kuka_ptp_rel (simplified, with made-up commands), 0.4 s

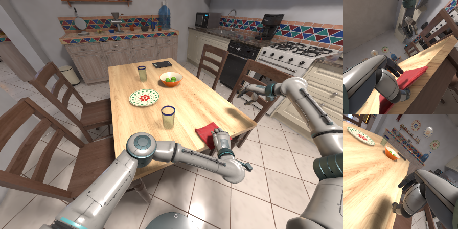R joints 86 64 107 56 -47 -67 -24, 680 -451 135, 25 13 -96, 86 42 28, 45, tips 15 18 122, 21 77 123, 4 77 123, -13 78 119, -28 79 107. L joints 84 -18 72 83 -26 110 -108, 488 -275 22, 63 -10 -77, -76 12 -64, 45, tips 15 -15 122, 21 -76 123, 4 -74 123, -13 -73 119, -27 -76 108. Torso joints 653. Camera 133 -3 544, 73 -3 -69, -4 -100 0

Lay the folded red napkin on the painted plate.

R: GRIP(44.5)
L: PTP_REL {A1 -0.04, A2 0.05, A3 -0.56, A4 0.52, A5 -0.26, A6 0.54, A7 0.35}
L: GRIP(29.5)
L: SET_thumb({thumb_x 0.6, thumb_y -10.1, thumb_z -1.4})
L: SET_index({index_x 0.0, index_y 16.8, index_z -0.8})
L: SET_middle({middle_x 0.8, middle_y 7.8, middle_z 0.0})
L: SET_ring({ring_x 0.0, ring_y 10.1, ring_z 0.0})
L: SET_little({little_x 0.1, little_y 9.4, little_z -0.2})
